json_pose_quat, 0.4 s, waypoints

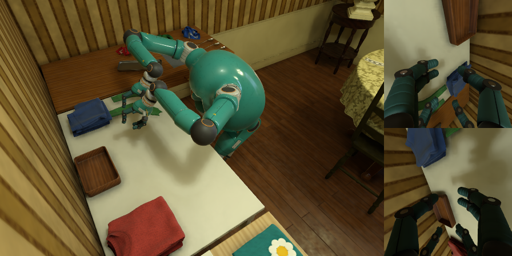R 515 6 160, 64 -5 -77, -76 14 -64, 37, tips 0 -27 145, 12 26 147, -12 26 147. L 538 117 160, 61 -19 -77, 76 -14 64, 36, tips 0 27 145, 12 -26 146, -12 -26 146. Base. Camera 597 998 958, -27 -65 -71, -92 39 -1
{"right": {"position": [0.515, 0.006, 0.160], "rotation": [0.241, -0.612, 0.714, -0.238], "gripper": 0.037, "thumb": [0.000, -0.027, 0.145], "index": [0.012, 0.026, 0.147], "middle": [-0.012, 0.026, 0.147]}, "left": {"position": [0.538, 0.117, 0.160], "rotation": [0.281, 0.732, 0.590, 0.191], "gripper": 0.036, "thumb": [0.000, 0.027, 0.145], "index": [0.012, -0.026, 0.146], "middle": [-0.012, -0.026, 0.146]}, "base": [0.000, 0.000, 0.000]}

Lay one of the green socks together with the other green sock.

{"right": {"index": [0.012, 0.026, 0.146], "middle": [-0.012, 0.027, 0.147]}, "left": {"gripper": 0.037, "thumb": [0.000, 0.028, 0.145], "index": [0.012, -0.027, 0.146]}, "base": [-0.006, -0.052, -0.053]}
